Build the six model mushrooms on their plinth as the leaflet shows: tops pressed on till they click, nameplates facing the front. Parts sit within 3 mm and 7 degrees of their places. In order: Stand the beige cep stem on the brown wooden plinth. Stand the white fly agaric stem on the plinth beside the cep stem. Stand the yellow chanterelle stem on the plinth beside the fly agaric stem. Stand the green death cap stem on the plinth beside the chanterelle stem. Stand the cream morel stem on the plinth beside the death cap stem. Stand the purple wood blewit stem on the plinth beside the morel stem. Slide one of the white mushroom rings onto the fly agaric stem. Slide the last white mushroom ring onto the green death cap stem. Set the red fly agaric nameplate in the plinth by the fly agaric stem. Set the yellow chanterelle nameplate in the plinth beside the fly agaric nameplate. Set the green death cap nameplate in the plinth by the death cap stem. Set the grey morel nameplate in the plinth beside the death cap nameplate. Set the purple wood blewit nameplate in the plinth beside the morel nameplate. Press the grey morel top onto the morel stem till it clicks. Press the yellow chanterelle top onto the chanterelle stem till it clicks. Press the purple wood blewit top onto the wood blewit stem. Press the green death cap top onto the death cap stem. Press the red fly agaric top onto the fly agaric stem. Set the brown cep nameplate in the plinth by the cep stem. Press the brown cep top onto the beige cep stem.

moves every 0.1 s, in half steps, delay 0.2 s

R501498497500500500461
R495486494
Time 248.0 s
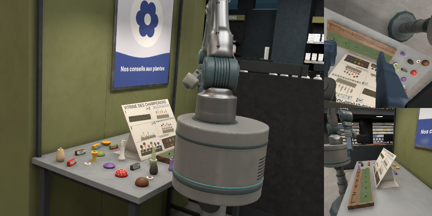C510 R556572683500600501454501411090e555433622

R485468488
R463466476
R439478466500502500500
R420498458
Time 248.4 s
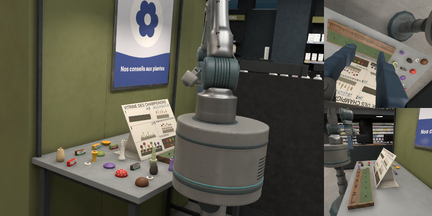C510 R553568682500600501454501411051e554432619

R410512457
R404522456501502502500
R404526456
R404526456499502503500
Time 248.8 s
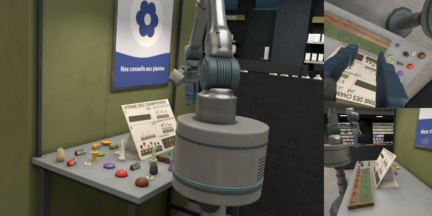C510 R536569674501600501453501412051e547430614

R402526457498502501500
R401524461
R401526461
R401526461499502503500
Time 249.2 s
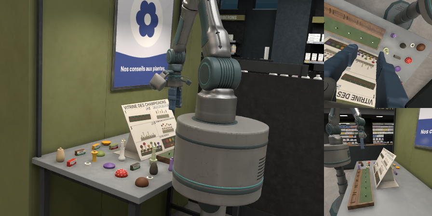C510 R515575666501600501451501413051e537431614

R400526464
R399526467499502503500
R399526468
R399524468501502502500
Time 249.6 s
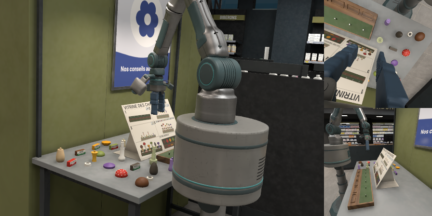C510 R493580658501600500450501413051e524435615

R397524469
R396526472499502503500
R395526475
R395526476499502503500
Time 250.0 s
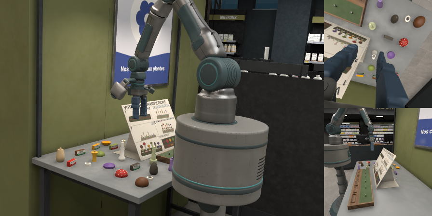C510 R471586652501600501449501414051e510441614

R395526476
R396526478502502503500
R397524480
R395524482499502503500
